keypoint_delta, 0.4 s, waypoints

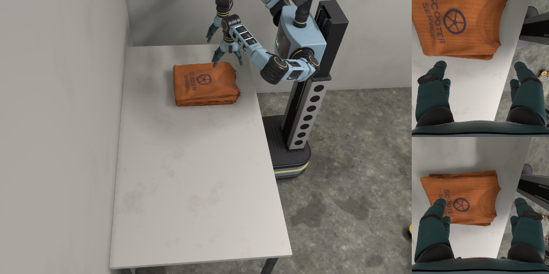R 111 1221 1590, 0 100 0, 99 0 13, 112, tips 18 -66 131, 19 66 131, -19 66 131, -19 -67 131. L 138 1221 1402, 0 100 0, 99 0 14, 112, tips 18 66 131, 19 -66 131, -19 -66 131, -19 66 131. Base. Camera 1492, 2 79 61, 100 -3 0

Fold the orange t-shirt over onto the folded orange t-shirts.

R499500500502501500502499500t500500500i500500500m500499500r500500500 L499500500502499500502501500t500500500i500501500m500500500r500500500 B404500500
